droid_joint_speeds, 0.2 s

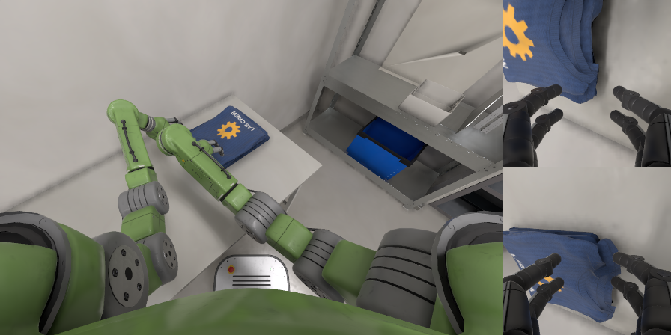R joints -50 22 42 44 111 125 50, 523 167 123, 39 -18 -90, -55 73 -39, 66, tips 19 -41 147, 18 41 146, -18 41 147, -18 -41 147. L joints 25 16 46 47 62 -113 -32, 650 341 116, 41 -28 -87, -54 69 -48, 65, tips 19 41 147, 18 -40 147, -18 -41 147, -18 41 146. Torso joints 694. Base. Head 0 58. Camera 103 3 726, 53 0 -85, 0 -100 0

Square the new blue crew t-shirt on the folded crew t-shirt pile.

[-0.17, 0.50, -0.53, -0.34, 0.01, -0.28, 0.47, 0.48, 0.000, 0.000, 0.000, 0.000, 0.000, 0.000, 0.000, 0.000, 0.000, 0.000, 0.000, 0.000, -0.08, 0.46, -0.39, -0.36, -0.09, 0.28, -0.17, 0.48, 0.000, 0.000, 0.000, 0.000, 0.000, 0.000, 0.000, 0.000, 0.000, 0.000, 0.000, 0.000, 0.000, 0.000, 0.000, 0.00, 0.00, 0.00]
